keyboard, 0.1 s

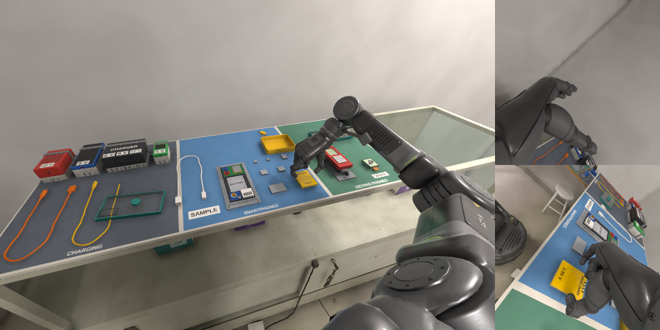R 190 437 496, 1 100 1, -96 1 -28, 39, tips 15 10 115, 15 84 116, 7 44 74, -10 41 66, -21 39 59. L -565 93 59, 9 1 100, 100 5 -9, 96, tips 15 12 123, 21 -106 124, 4 -106 125, -13 -107 122, -28 -104 102. Base. Head -32 39. Camera 470, 0 63 78, 100 0 0

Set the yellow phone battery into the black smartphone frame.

R> a1 f9 x1
